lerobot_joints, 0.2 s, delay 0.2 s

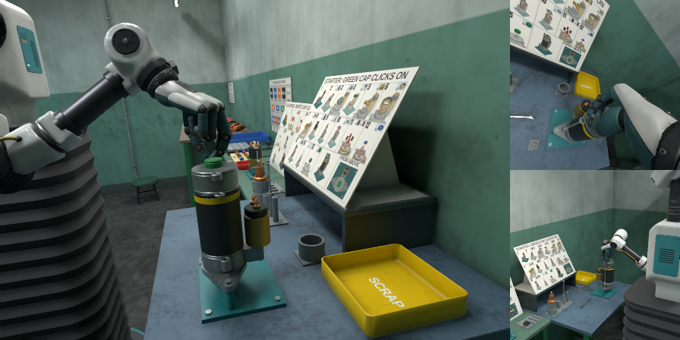R joints 14 29 114 10 -89 29, 484 -393 250, 7 -5 -100, 91 -40 8, 2, tips 17 37 124, 24 53 125, 6 56 124, -10 41 57, -21 40 52. Torso joints 446. Base. Camera 460 -960 361, 17 95 -25, 98 -20 -7
{"j1.pos": 14.1, "j2.pos": 29.0, "j3.pos": 113.8, "j4.pos": 10.1, "j5.pos": -89.4, "j6.pos": 29.4, "grip.pos": 2, "thumb_x.pos": 16.6, "thumb_y.pos": 37.4, "thumb_z.pos": 123.8, "index_x.pos": 23.7, "index_y.pos": 52.7, "index_z.pos": 124.8, "middle_x.pos": 6.2, "middle_y.pos": 56.3, "middle_z.pos": 123.6, "ring_x.pos": -10.0, "ring_y.pos": 40.6, "ring_z.pos": 57.2, "little_x.pos": -21.3, "little_y.pos": 40.3, "little_z.pos": 52.0, "t1.pos": 445.6, "forward.pos": 0.0, "left.pos": 0.0, "turn_left.pos": 0.0}

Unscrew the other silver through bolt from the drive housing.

{"j1.pos": 11.3, "j2.pos": 50.4, "j3.pos": 110.0, "j4.pos": 55.7, "j5.pos": -73.4, "j6.pos": -6.8, "grip.pos": 0, "thumb_x.pos": 15.2, "thumb_y.pos": 46.4, "thumb_z.pos": 120.8, "index_x.pos": 22.8, "index_y.pos": 49.0, "index_z.pos": 122.9, "middle_x.pos": 6.1, "middle_y.pos": 55.6, "middle_z.pos": 122.8, "ring_x.pos": -10.4, "ring_y.pos": 40.9, "ring_z.pos": 57.0, "little_x.pos": -20.9, "little_y.pos": 40.5, "little_z.pos": 51.6, "t1.pos": 445.6, "forward.pos": 0.0, "left.pos": 0.0, "turn_left.pos": 0.0}
